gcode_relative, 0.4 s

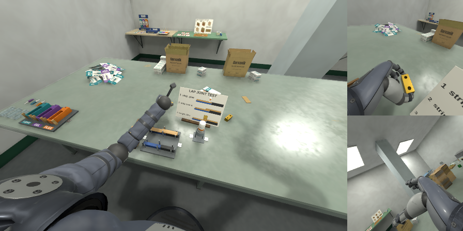R 540 -278 716, 94 33 -2, 31 -88 37, 96, tips 15 -12 123, 21 106 124, 4 106 125, -13 107 122, -28 104 102. L 712 246 111, 62 -25 -74, -38 -93 0, 34, tips 14 -13 124, 15 -80 125, 6 -44 64, -10 -42 56, -22 -41 52. Base. Head 17 45. Camera 128 24 610, 67 21 -71, 30 -95 0

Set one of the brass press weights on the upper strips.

T2 G91 G1 X-46.1 Y-7.5 Z0.6 A-0.1 B0.0 C-16.1 S19.1
T2 M100 (middle) 0.0 -0.8 -0.9
T2 M100 (ring) 0.4 -1.7 -0.4
T2 M100 (little) -0.4 -1.0 -0.9
